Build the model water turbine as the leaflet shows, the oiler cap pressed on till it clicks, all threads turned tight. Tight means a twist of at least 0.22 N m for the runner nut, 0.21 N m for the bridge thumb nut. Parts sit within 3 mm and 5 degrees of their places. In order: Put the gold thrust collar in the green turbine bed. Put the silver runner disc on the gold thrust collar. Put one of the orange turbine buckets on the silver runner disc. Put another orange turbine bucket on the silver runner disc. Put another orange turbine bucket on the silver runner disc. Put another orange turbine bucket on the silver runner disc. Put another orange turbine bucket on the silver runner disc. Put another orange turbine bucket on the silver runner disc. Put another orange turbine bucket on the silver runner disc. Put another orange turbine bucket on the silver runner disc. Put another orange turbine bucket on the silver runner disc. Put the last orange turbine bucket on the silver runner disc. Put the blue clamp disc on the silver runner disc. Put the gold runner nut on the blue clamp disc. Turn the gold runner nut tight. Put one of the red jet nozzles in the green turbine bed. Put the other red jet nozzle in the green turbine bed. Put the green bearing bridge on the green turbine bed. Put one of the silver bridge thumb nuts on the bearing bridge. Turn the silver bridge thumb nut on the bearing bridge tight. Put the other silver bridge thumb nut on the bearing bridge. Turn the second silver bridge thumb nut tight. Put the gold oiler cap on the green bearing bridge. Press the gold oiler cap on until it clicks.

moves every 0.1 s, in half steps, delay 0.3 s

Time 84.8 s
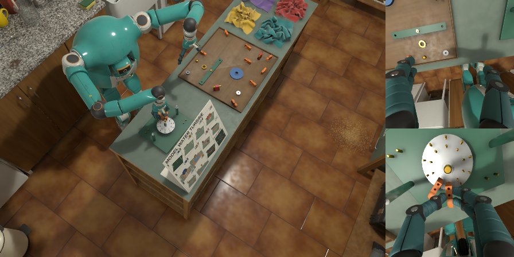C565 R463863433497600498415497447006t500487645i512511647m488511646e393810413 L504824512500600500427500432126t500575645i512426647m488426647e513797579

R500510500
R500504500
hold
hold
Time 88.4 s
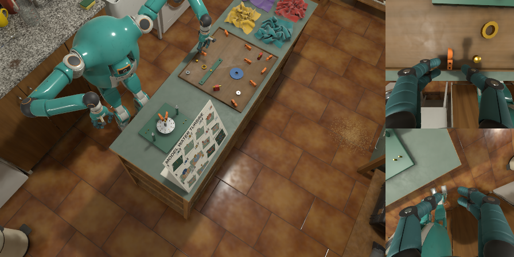C565 R390838408500600500415500447030t500476646i512523647m488523647e315792408 L528864561500600500441501420038t500530646i512475647m488475647e484772611

Lt500500501i500498500m500498500
Lt500504502
hold
L500502500t500501501i500498501m500498501
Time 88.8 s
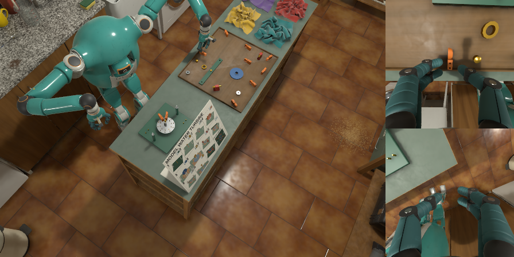C565 R388839407500600500415500447030t500476646i512523647m488523647e314792408 L528864561500600501441501420019t500519643i512482645m488482645e484772611

L498510499t500494499i500504500m500504500
L498518499t500497500i500502501m500502501
L500524500t500493498i500505499m500505499
L500528500t500501500i500501500m500501500
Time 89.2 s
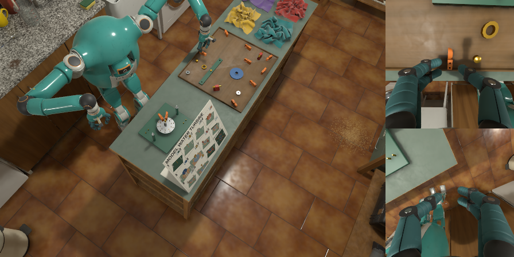C565 R388839407500600500415500447030t500476646i512523647m488523647e315792408 L528864561501600501441501419030t500524646i512477646m488477646e484772611

L500528500
L500524500i500499501m500499501
L500514500
hold
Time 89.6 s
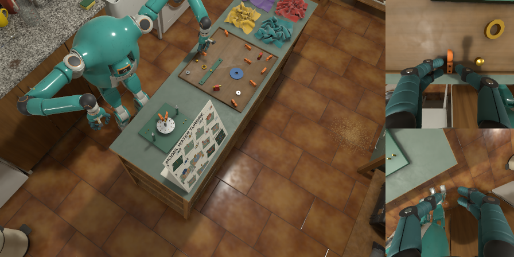C565 R388839407500600500415500447030t500476646i512523647m488523647e315792408 L528870561500600501441501420022t500520645i512481646m488481646e487774610

hold
hold
hold
Lt500496501i500506500m500506500
